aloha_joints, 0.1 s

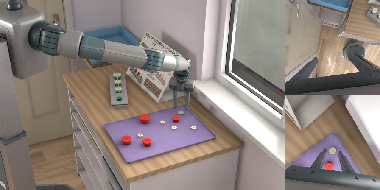R joints 73 49 -100 66 -91 64 -7, 661 -482 45, 0 0 -100, 41 -91 0, 51. L joints 24 100 -7 117 106 -100 26, 385 545 435, 0 0 -100, 0 -100 0, 128. Torso joints 882. Base. Camera -868 -1659 1238, 63 60 -50, 69 -73 -1
[0.410, 1.754, -0.128, 2.049, 1.857, -1.743, 0.455, 1.00, 1.267, 0.862, -1.741, 1.146, -1.590, 1.120, -0.114, 0.40, 0.882, 0.000, 0.000, 0.000]

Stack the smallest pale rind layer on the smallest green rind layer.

[0.410, 1.754, -0.128, 2.049, 1.857, -1.743, 0.455, 1.00, 1.256, 0.855, -1.741, 1.134, -1.590, 1.110, -0.118, 0.40, 0.882, 0.000, 0.000, 0.000]
